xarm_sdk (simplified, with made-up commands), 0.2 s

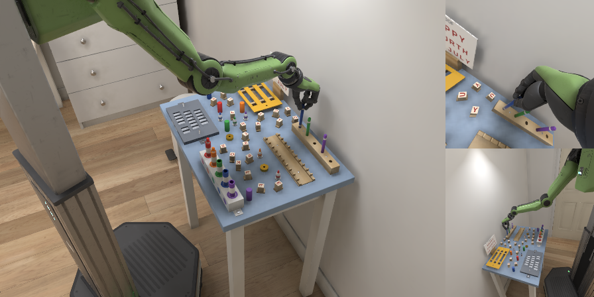R 620 -284 125, 0 0 -100, 95 -30 0, 1, tips 15 40 125, 24 54 126, 6 57 126, -10 40 63. Base. Camera -262 -884 927, 48 55 -69, 73 -69 -4
arm.set_servo_cartesian([620.1, -284.0, 124.8, 180.0, 0.0, 72.7])
arm.set_gripper_position(4)
arm.move_thumb(15.4, 39.8, 124.6)
arm.move_index(24.5, 53.5, 125.5)
arm.move_middle(6.3, 57.1, 125.8)
arm.move_ring(-9.9, 40.1, 62.7)
base.move(0.0, 0.0, 0.0)

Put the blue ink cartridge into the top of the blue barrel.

arm.set_servo_cartesian([613.0, -284.7, 150.7, 180.2, 0.4, 72.2])
arm.set_gripper_position(0)
arm.move_thumb(15.2, 45.3, 122.4)
arm.move_index(23.8, 50.6, 124.7)
arm.move_middle(6.2, 53.2, 124.5)
arm.move_ring(-9.9, 40.1, 61.5)
